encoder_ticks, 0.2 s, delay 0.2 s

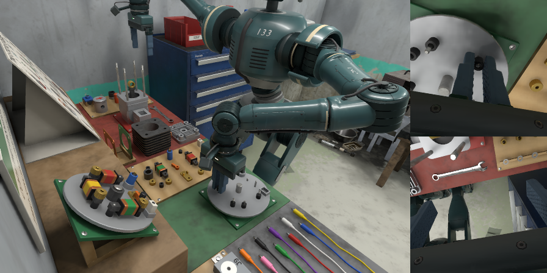R joints -15 120 29 117 -59 86 -142, 356 -322 259, 0 0 -100, 0 -100 0, 110. L joints 89 55 -102 106 -94 77 -122, 442 256 42, 0 -1 -100, 12 -99 1, 12. Torso joints 355. Base. Camera 805 614 525, -54 -64 -54, -78 62 5
1879,3414,2377,3383,1376,3031,431,110,3064,2677,884,3252,982,2929,661,12,355,0,0,2048

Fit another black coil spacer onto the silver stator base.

1879,3414,2377,3383,1376,3031,431,110,3050,2672,879,3245,970,2915,667,0,355,0,0,2048
